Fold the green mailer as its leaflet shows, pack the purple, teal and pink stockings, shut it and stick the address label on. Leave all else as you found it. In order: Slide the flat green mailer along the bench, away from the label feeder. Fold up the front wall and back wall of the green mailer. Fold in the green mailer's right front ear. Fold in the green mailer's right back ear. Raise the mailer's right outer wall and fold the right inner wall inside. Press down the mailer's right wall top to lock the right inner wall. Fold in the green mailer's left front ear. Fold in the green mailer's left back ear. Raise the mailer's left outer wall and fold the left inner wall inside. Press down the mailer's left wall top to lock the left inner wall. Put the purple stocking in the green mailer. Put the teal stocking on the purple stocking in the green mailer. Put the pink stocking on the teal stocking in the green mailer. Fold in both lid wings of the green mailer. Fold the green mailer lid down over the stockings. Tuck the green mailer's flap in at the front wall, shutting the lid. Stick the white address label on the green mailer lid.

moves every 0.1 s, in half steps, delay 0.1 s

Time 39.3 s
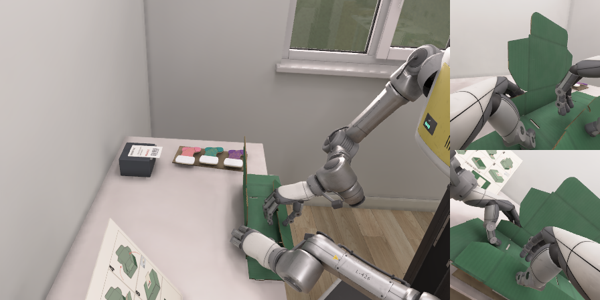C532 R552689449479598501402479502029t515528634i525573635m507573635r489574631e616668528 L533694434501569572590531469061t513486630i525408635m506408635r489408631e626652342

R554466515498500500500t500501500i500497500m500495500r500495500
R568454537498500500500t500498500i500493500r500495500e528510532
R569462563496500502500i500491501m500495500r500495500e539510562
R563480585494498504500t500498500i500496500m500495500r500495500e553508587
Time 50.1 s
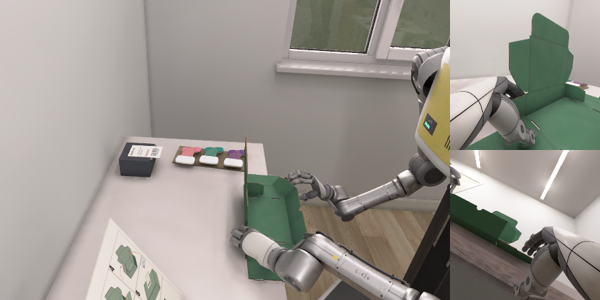C532 R575711513404520480480402498066t512510634i525592636m507592636r489592632e694677513 L532693433501569572590531468060t513485633i524410635m506408635r489408631e625652341

R498502500500500500500
Lt497522498
hold
R488512498e490504510 Lt497521498
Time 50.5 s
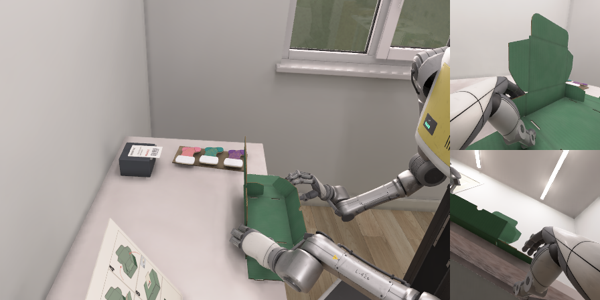C532 R575711513404520480480402498066t512510634i525592636m507592636r489592632e694677513 L532693433501569572590531468061t513486633i525409635m506408635r489408631e625652341

R474532496e470510520 L506528504t497519499
R458534496500502498500e452512517 Lt497518499
R444518501e446510509 Lt497517499i500501500
R450484499500496492500e480504508 Lt498515499
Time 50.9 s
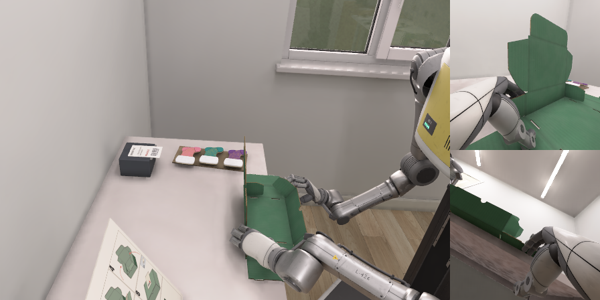C532 R567716513404520481480402498066t512510634i525592636m507592636r489592632e685679516 L532694434501569572589532468062t513486631i525408635m506408635r489408631e625652341

R472446494498488478500 Lt498514499
R494430490498488468500
R506438488500492466500
R508452488500496466500
